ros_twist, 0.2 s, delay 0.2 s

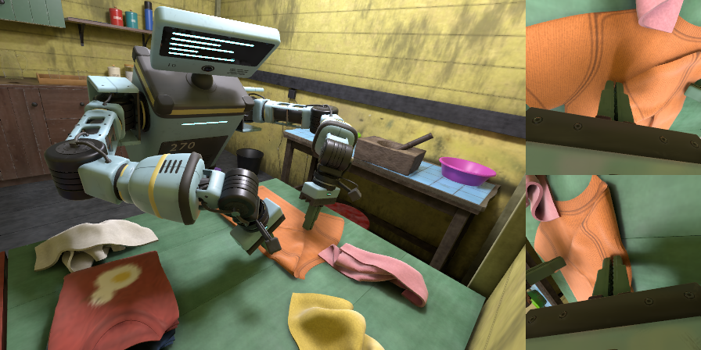R 622 -65 800, 0 54 -84, 0 -84 -54, 3. L 612 85 802, 0 -23 -97, -1 -97 23, 2. Base. Camera 945 -435 1203, -66 63 -41, 65 75 12

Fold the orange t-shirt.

right_twist: {linear: {x: 0.000, y: 0.000, z: 0.000}, angular: {x: 0.00, y: 0.00, z: 0.00}}
right_gripper: {position: 0.007}
left_twist: {linear: {x: -0.009, y: 0.048, z: 0.035}, angular: {x: 0.00, y: 0.00, z: 0.00}}
left_gripper: {position: 0.007}
cmd_vel: {linear: {x: 0.000, y: 0.000}, angular: {z: 0.00}}
